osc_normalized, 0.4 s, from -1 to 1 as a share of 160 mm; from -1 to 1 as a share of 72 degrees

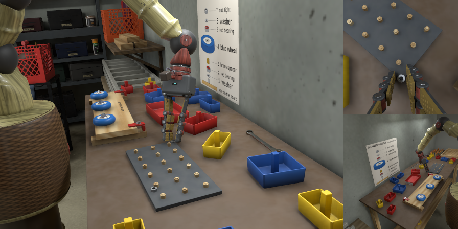R 493 -387 30, -29 -23 -93, -63 78 0, 23. Base. Camera 176 -1215 387, 34 89 -31, 92 -38 -7

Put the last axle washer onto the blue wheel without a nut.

[-0.007, 0.000, -0.008, 0.000, 0.000, 0.000, 0.65, 0.000, 0.000, 0.000]
